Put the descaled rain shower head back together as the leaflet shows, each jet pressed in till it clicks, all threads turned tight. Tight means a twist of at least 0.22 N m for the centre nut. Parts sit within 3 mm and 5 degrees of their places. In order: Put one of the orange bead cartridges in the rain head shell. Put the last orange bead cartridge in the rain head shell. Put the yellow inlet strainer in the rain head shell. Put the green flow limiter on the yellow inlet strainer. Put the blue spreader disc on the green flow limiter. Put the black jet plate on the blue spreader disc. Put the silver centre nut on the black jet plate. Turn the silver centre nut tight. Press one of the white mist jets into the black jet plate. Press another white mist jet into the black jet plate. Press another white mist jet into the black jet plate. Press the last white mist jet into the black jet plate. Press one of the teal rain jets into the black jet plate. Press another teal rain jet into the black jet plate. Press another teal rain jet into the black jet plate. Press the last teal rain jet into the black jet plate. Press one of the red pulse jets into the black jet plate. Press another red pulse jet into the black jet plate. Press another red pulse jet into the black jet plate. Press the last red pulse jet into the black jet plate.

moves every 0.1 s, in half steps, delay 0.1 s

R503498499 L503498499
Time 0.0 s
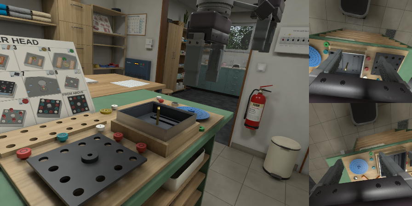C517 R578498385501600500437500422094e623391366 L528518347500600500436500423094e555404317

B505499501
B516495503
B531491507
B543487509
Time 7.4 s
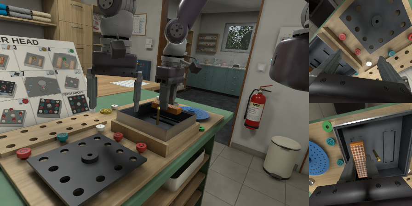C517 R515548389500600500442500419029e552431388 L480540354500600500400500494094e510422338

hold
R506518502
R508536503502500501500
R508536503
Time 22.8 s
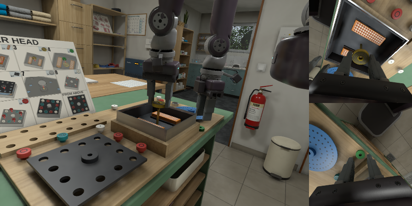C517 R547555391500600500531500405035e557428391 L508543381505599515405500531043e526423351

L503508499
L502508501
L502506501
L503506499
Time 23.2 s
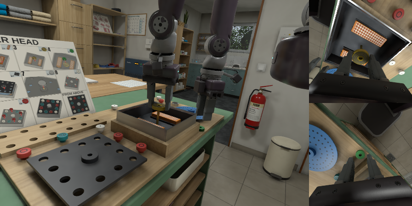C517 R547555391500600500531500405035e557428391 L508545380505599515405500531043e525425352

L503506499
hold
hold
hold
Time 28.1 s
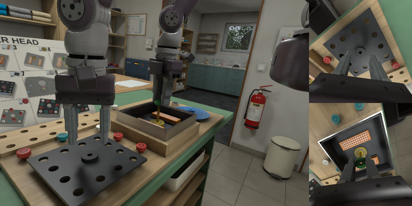C517 R510543381500600500566500425029e553430384 L473550330501600501401501485049e502429323

R502502501
R503506503
R503508503
R504508501
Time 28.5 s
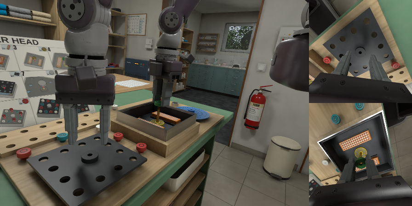C517 R510543381500600500566500425029e552431384 L473550330500600500401501485049e502430323

R504508501
R502506501
R502506501
R503506499
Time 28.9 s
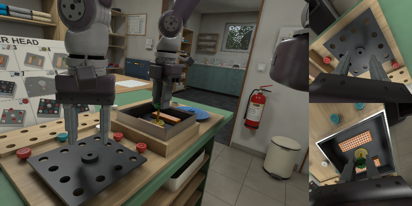C517 R510546381500600500566500425029e552432384 L473550330500600500401501485049e502429323

R504508499
R504508501
hold
hold
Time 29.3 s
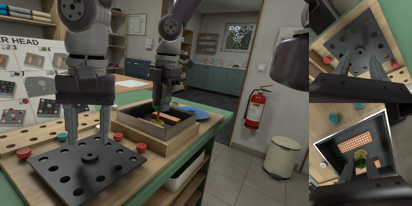C517 R510547381500600500566500425029e551433384 L473550330500600500401501485049e502429323

hold
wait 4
R504514501
R504530501
R504538501
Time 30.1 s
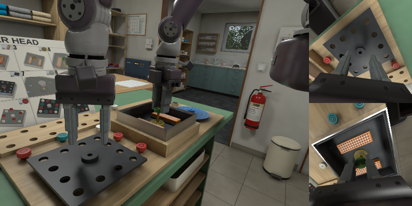C517 R510550381500600500566500425029e551435384 L473550330500600500401501485049e502429323

R504536501
R502526501
R502516501
hold
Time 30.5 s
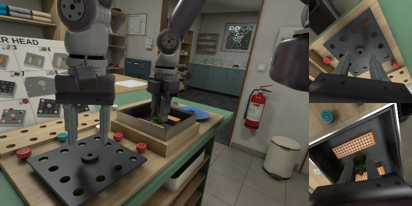C517 R510557381500600500566500425029e548440384 L473550330500600500401501485049e502429323

R504500499500500500510
R504498499500500500506
R502494501
R502472501
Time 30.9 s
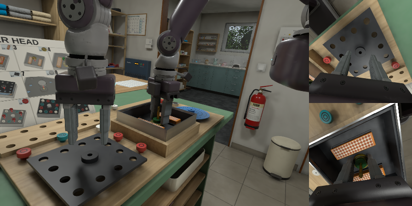C517 R510557381500600500566500425037e548441383 L473550330500600500401501485049e502429323

R502444501
R504414499
R509396505500502500505
R527410533500512500500
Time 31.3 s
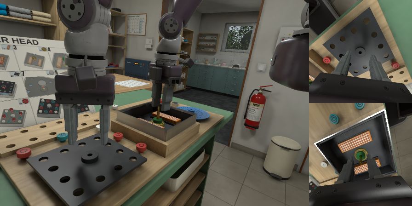C517 R510544381500600500566500425035e551433384 L473550330501600500401501485049e502429323

R546440561500522500500
R560480583500530500500
R567512594501534498500
R569530594501534498500
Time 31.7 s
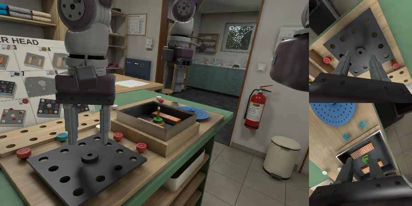C517 R518534392499600500555500417040e560420391 L473550330501600501401501485049e502430323

R570536595501534498500
R571538593500534500500
R571540593502534501500
R566540589503534499500
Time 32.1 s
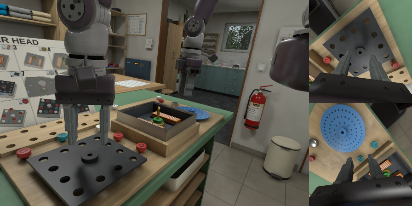C517 R534542414499600499530499405040e563421404 L473550330501600501401501485049e502430323

R561542581503530499500
R542540555502520501500
R525534530500512500500
R512520513
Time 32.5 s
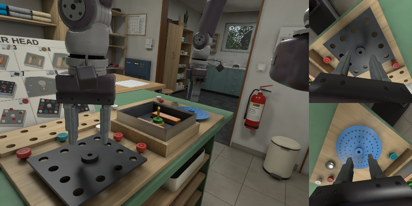C517 R544551428500600499512499401040e565426417 L473550330500600500401500485049e502430323

hold
R502498501502500501500
hold
hold
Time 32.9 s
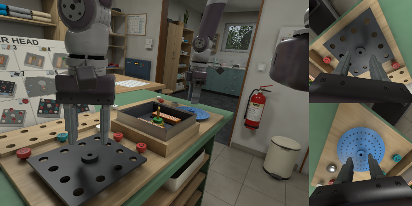C517 R545552428500600500510500401040e565428419 L473550330500600500401501485049e502430323

R504522499
R503544499
R503544499
R503532499
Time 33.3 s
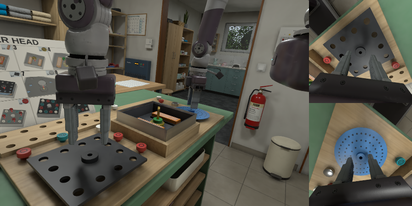C517 R545557428500600500510500401040e563432419 L473550330500600500401500485049e502430323

R504520499
R503510499
R503504499
R502500501500500500475
